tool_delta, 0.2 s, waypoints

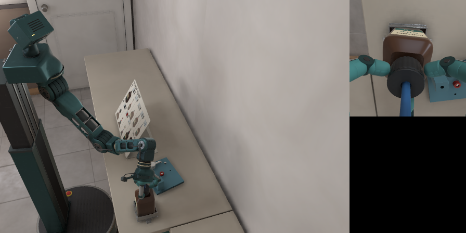R -99 1204 855, 0 100 0, 16 0 99, 49, tips 0 -35 138, 28 16 137, -27 15 136. Base. Camera 1377, 2 66 75, 100 -3 0

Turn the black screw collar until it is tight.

R501500500500500438493t500506498i496498499m504498500 B500500500
